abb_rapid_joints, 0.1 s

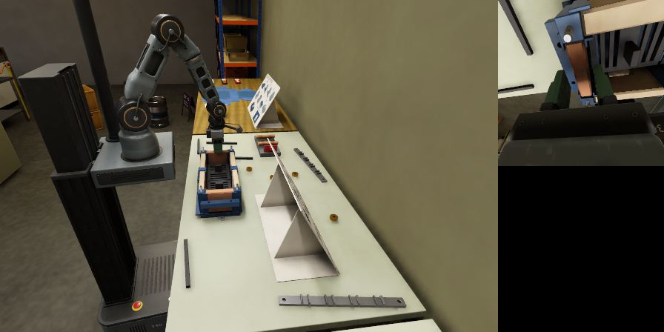R joints -13 24 133 0 23 20, 376 75 128, 0 0 -100, -12 -99 0, 38. Torso joints 579. Base. Camera 238 -1019 682, 22 83 -51, 97 -24 2
MoveAbsJ [-13.3,24.4,133.0,0.3,22.8,20.2], vmax, fine, tool0;
g_MoveTo 37.7;
Set_torso [578.8];
Set_base [0.0,0.0,0.0];

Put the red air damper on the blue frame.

MoveAbsJ [-13.3,21.6,130.0,0.2,28.7,15.4], vmax, fine, tool0;
